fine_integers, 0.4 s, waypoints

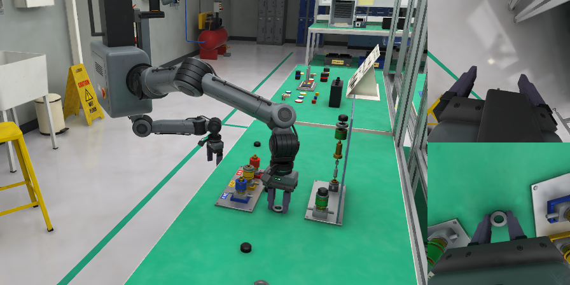R 254 -787 814, 0 0 -100, -59 81 0, 35. L 461 41 564, 0 0 -100, 0 -100 0, 94. Base. Camera -407 -1630 1468, 42 82 -39, 89 -46 0
25440,-78676,81362,9749,-29844,-29,3541,46145,4068,56430,31416,-2,1,9400,0,0,0

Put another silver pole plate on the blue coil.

24586,-77468,88332,9750,-29847,-34,2541,46143,4071,56433,31416,-2,0,9400,0,0,0
